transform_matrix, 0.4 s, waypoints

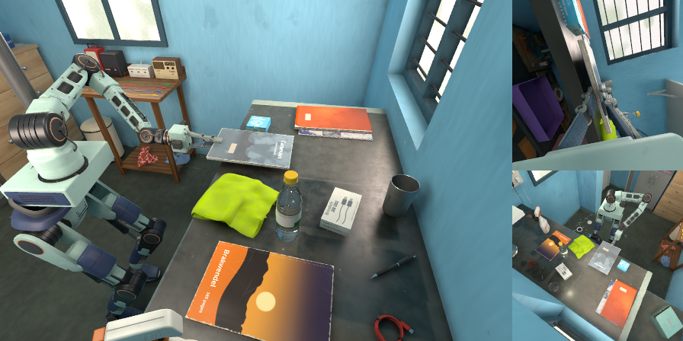R 516 192 38, 99 -14 -2, 2 0 100, 10. Base. Camera 733 -652 614, -6 76 -64, 100 6 -3
matrix: 0.140 0.021 0.990 0.516 0.990 -0.003 -0.140 0.192 0.000 1.000 -0.021 0.038; gripper: 0.010
base: 0.000 0.000 0.000

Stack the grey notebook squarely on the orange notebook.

matrix: 0.140 -0.012 0.990 0.516 0.990 0.001 -0.140 0.192 0.001 1.000 0.012 0.152; gripper: 0.000
